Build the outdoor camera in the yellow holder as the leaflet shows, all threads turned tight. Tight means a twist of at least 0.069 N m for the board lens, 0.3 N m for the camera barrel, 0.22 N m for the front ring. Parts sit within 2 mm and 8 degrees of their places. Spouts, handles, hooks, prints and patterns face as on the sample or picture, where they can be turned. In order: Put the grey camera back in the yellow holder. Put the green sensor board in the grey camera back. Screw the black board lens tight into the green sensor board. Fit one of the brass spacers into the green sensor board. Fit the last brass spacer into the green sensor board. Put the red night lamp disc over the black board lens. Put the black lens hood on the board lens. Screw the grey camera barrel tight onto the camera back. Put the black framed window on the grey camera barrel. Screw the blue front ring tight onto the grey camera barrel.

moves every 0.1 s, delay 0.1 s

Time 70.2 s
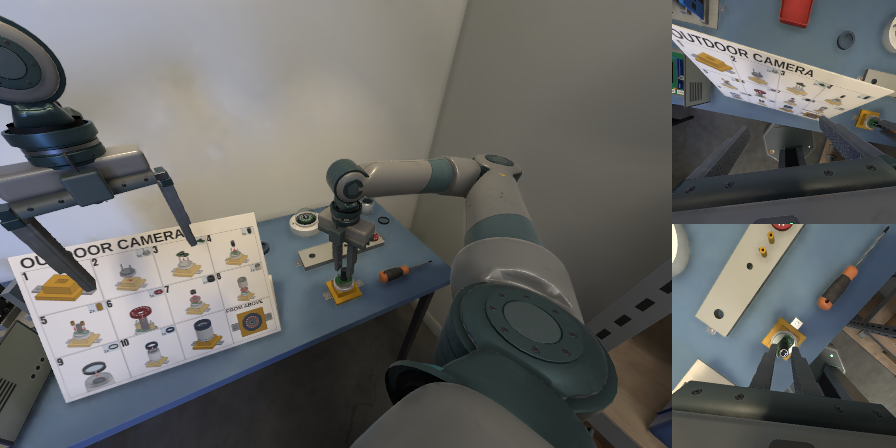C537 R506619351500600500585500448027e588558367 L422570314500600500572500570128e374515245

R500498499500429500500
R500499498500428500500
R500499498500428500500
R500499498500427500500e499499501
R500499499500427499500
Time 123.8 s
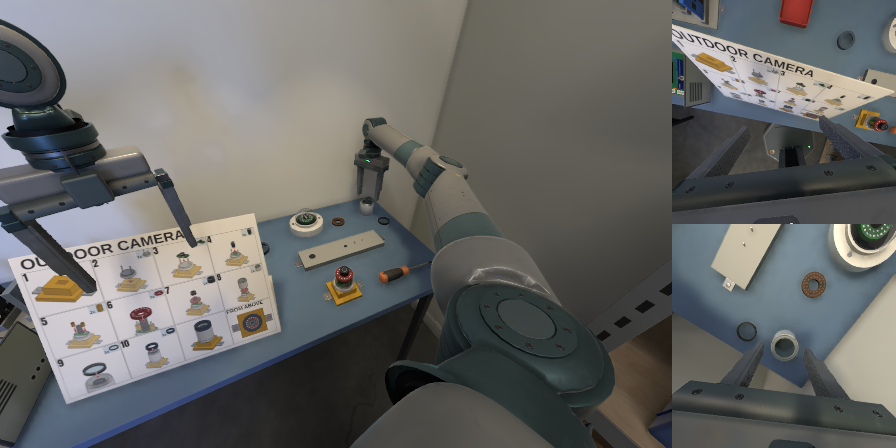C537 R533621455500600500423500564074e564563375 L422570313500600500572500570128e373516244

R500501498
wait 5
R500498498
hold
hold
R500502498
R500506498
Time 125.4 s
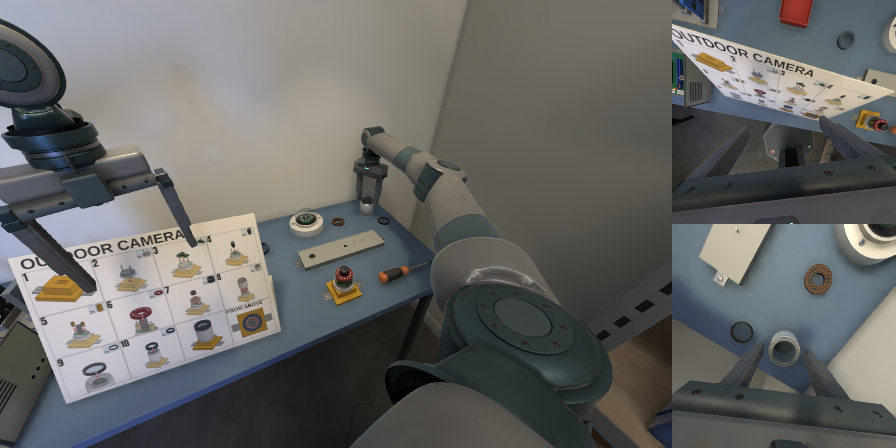C537 R533629455500600500423500564074e565566375 L422570313500600500572500570128e373516244

R500510498
hold
hold
hold
R500499498
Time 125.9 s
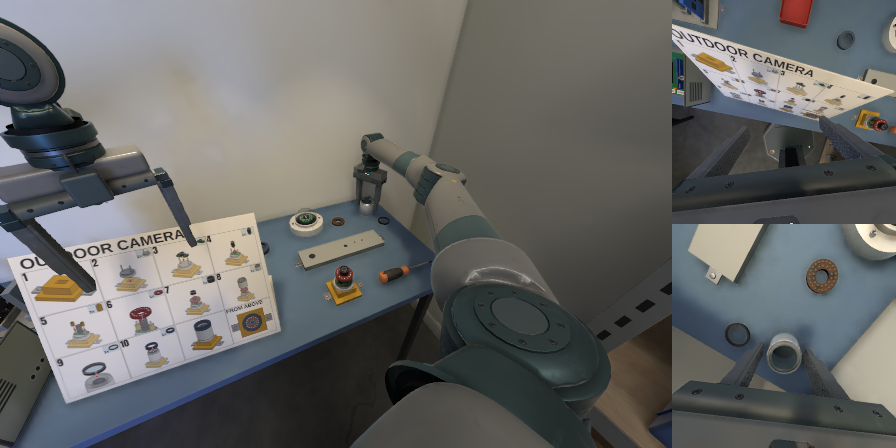C537 R533633455500600500423500564074e565567375 L422570313500600500572500570128e373515244

hold
hold
R500498498500500500479
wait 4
R500498499500500500495
hold
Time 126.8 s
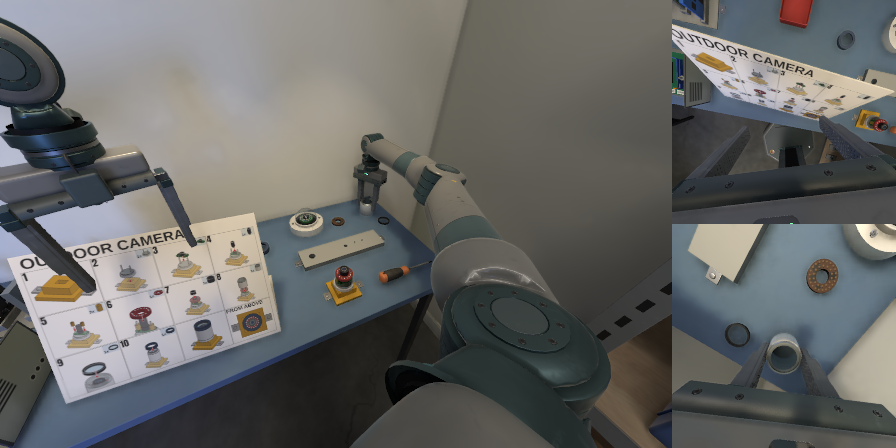C537 R533633455500600500423500564057e565567375 L422570313500600500572500570128e373515244

hold
hold
R500492498500499500500
R499484497500497500500
R499469496500492500500
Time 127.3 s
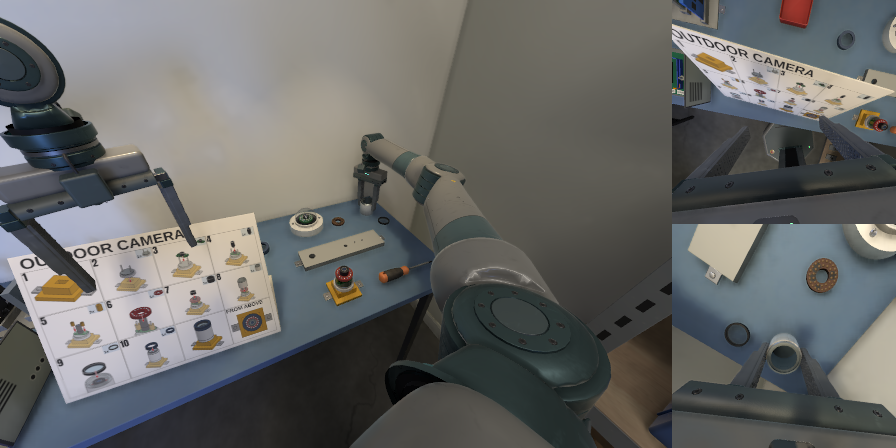C537 R533632455500600500423500564057e564566375 L422570313500600500572500570128e373515244

R499456494500486500500
R498444489500481500500
R496439482500478500500
R493441471500476500500
R490449459500476500500
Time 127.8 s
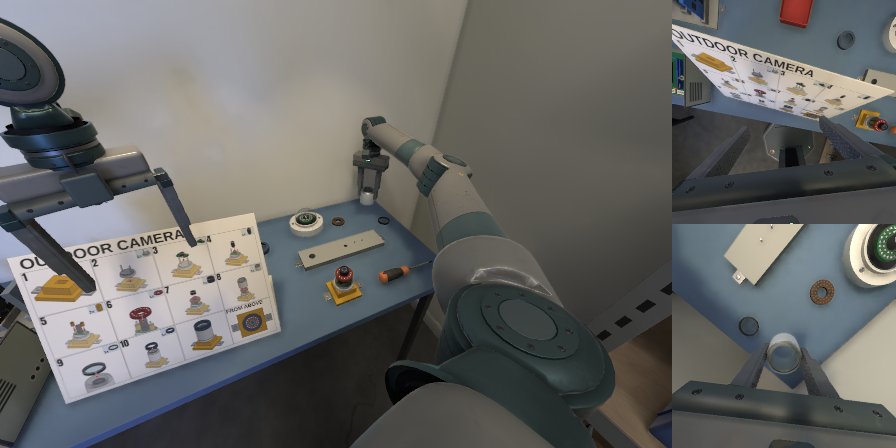C537 R532616452500600500412500548057e567561375 L422570313500600500572500570128e373515244

R487464447500476500500e534493490
R485479439499476501500e536497487
R483490434499475501500
R482496431498475501500
R482499430498475500500
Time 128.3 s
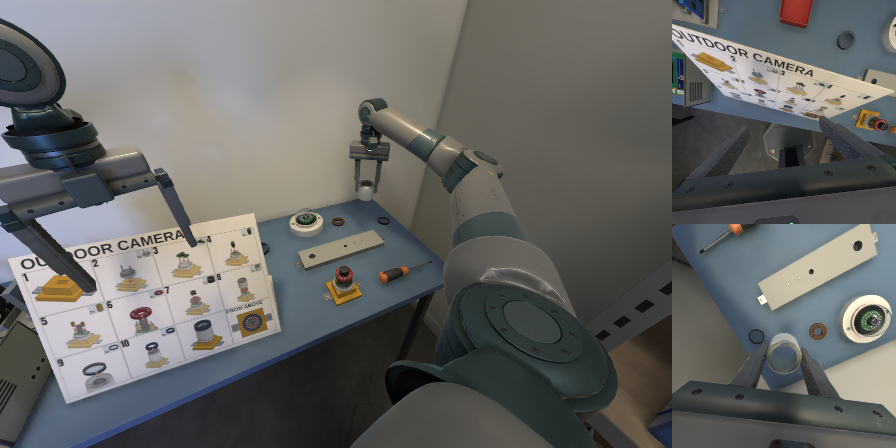C537 R527603431500600502401500513057e584558369 L422570313500600500572500570128e373516244

R482500430498476500500
R482500430499476500500
R482499431499476500500
R482499431499475500500
R481499431498475500500
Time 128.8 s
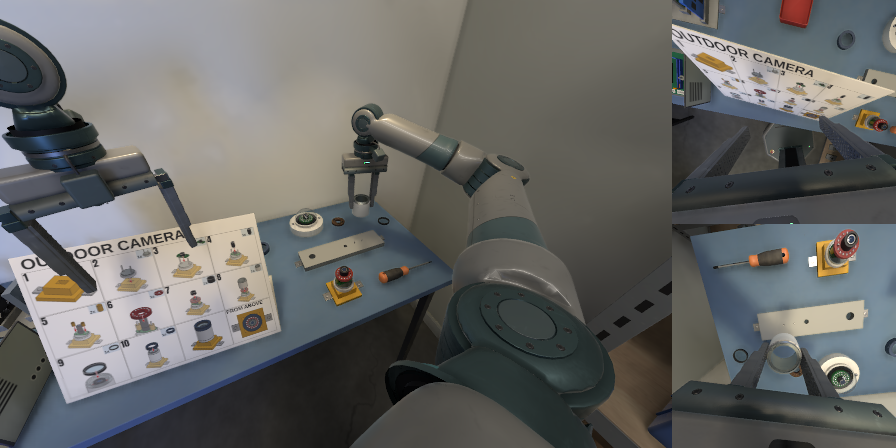C537 R520603406500600502402501482057e592558365 L422570314500600500572500570128e373516244

R481500431498475500500
R482500430498476500500
R482500430499476500500e497498502 Le501501502
R482500431499476501500
R482500432499476500500
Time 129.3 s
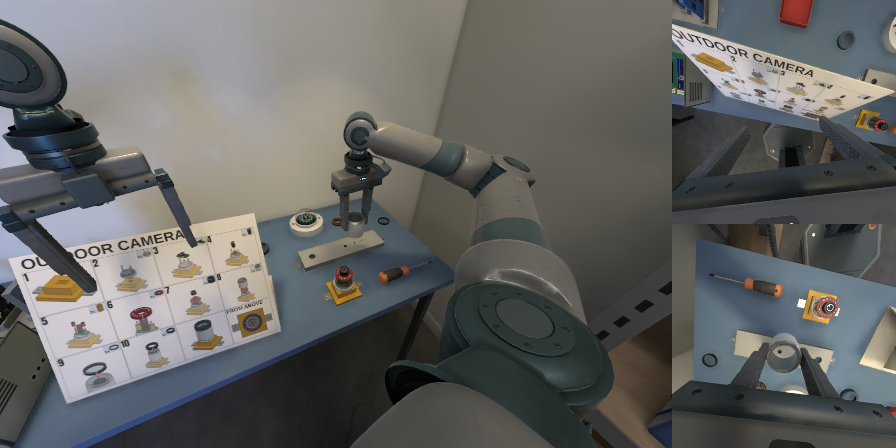C537 R513603379500600501414501449057e593558364 L422571314500600500572500570128e373516245

R483502434498477500500
R485506442498479500500
R487511453498482500500
R492514469499488500500
R495514482499493500500
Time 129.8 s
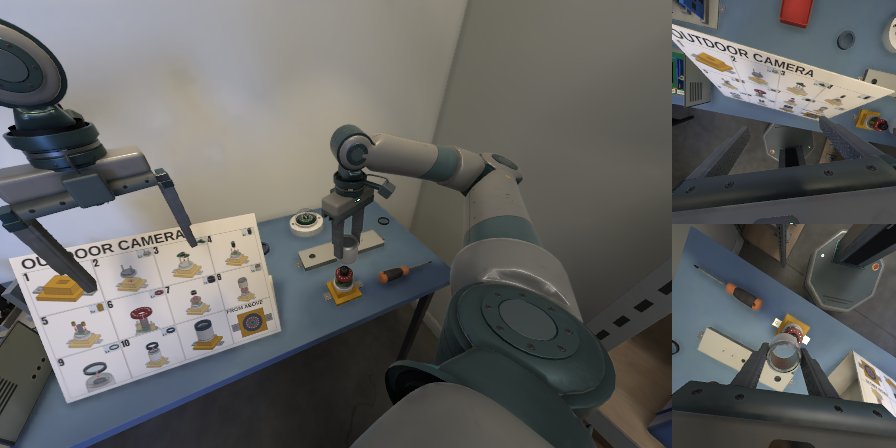C537 R507604356500600501433501425057e588558368 L422570314500600500572500570128e374516245

R498510492
hold
hold
hold
hold
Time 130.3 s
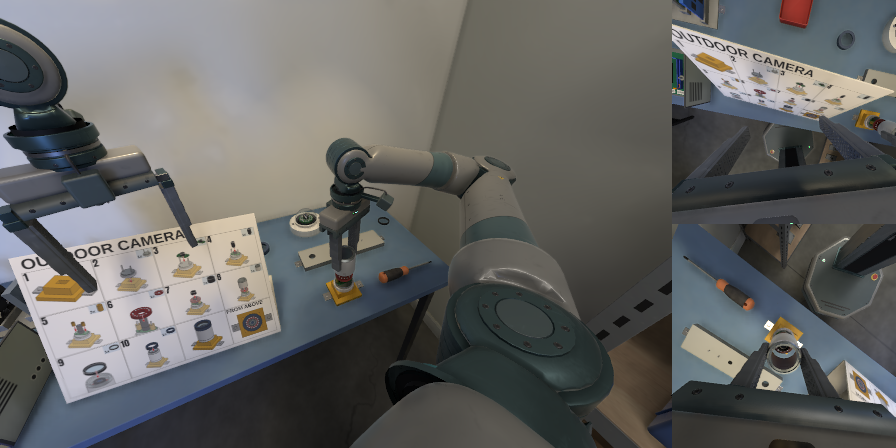C537 R506609351500600500438500421057e586560368 L422570314500600500572500570128e373516245

R500500499
R500502499
R500504499
R500505499
R500506498
R500506498
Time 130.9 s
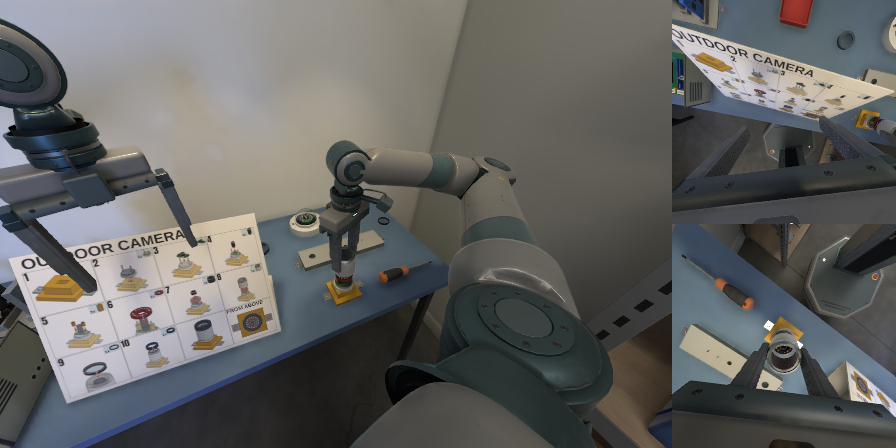C537 R506610352500600500438500421057e587561368 L422570314500600500572500570128e373516245

R500506498
R500506499
R500506499
R500506499
R500506498
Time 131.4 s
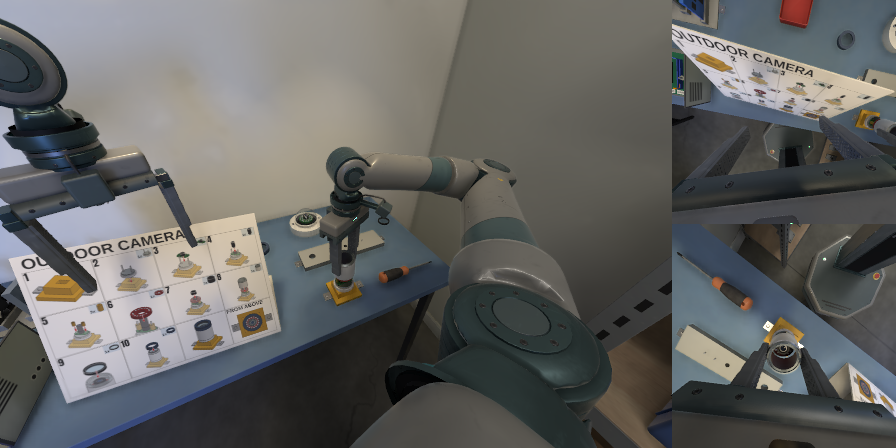C537 R506613352500600500438500421057e587561368 L422570314500600500572500570128e373516245

R500507498
R500507498
R500506499
R500506499
R500506499
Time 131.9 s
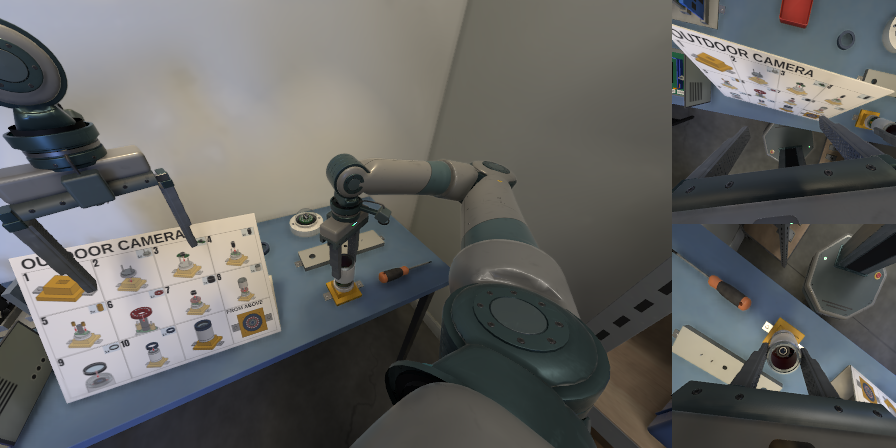C537 R506616351500600500438500421057e587563368 L422570314500600500572500570128e373516245

R500506499
R500506499
R500506498
R500506498
R500506498
